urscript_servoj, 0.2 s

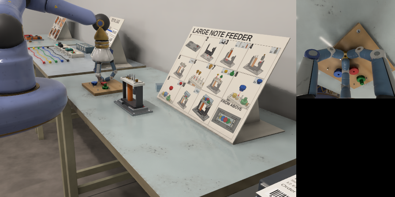R joints -81 69 -75 111 75 69 50, 440 212 17, 1 0 -100, 26 -96 0, 10, tips 0 -13 133, 11 6 134, -12 7 134. Torso joints 499. Base. Camera 10 -937 340, 47 82 -32, 87 -49 1
servoj([-1.4115, 1.2033, -1.3176, 1.9408, 1.3067, 1.2106, 0.8685])
rq_move(237)
set_thumb([0.000, -0.013, 0.133])
set_index([0.011, 0.006, 0.134])
set_middle([-0.012, 0.007, 0.134])
set_torso([0.499])
set_base([0.000, 0.000, 0.0000])

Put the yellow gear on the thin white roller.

rq_move(255)
set_thumb([0.000, -0.011, 0.130])
set_index([0.006, 0.003, 0.129])
set_middle([-0.007, 0.004, 0.129])
